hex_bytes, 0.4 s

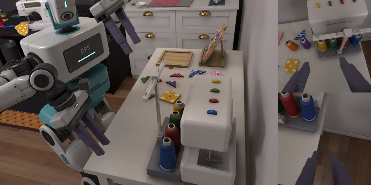R -167 523 503, 41 91 -11, -26 0 -97, 30. L -58 322 756, 43 89 -15, -32 0 -95, 70. Base. Camera 703, -6 56 82, 99 11 0

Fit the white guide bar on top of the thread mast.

800800800800800800C447FA7F37F6800800800746800800800
